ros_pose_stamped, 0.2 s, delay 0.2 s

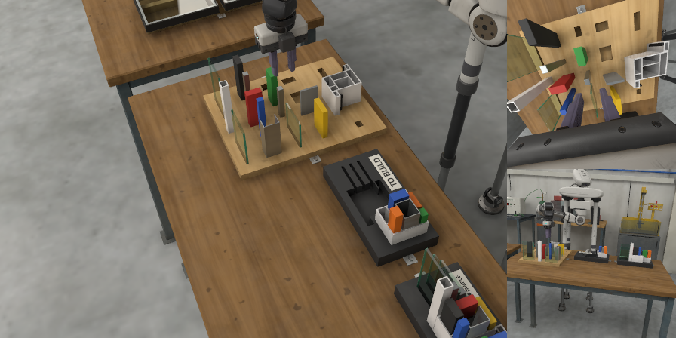R 682 -203 156, 0 1 -100, -99 12 0, 31. Base. Camera 1192 811 1071, -25 -62 -74, -89 45 -8
pose: {position: {x: 0.6824, y: -0.2030, z: 0.1562}, orientation: {x: -0.662, y: 0.749, z: 0.001, w: 0.003}}
gripper: {position: 0.0309}
base: {forward: 0.0000, left: 0.0000, turn_left: 0.000}

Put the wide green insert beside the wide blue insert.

pose: {position: {x: 0.6830, y: -0.2681, z: 0.1251}, orientation: {x: -0.662, y: 0.750, z: -0.001, w: 0.002}}
